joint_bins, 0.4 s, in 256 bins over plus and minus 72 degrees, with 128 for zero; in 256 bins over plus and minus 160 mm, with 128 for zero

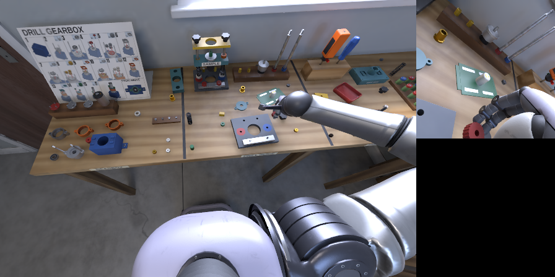R joints 131 77 29 120 47 58 -96, 468 -315 83, 0 -1 -100, 89 -45 1, 17, tips 13 24 105, 20 54 105, 5 52 106, -8 34 50. Torso joints 812. Base. Head -6 63. Camera 113 -9 614, 45 -4 -89, -10 -99 0

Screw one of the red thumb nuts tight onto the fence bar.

136 150 126 145 138 121 74 6 129 128 128 128 128 128 128 128 128 128 129 127 128 128 128 128 128 128
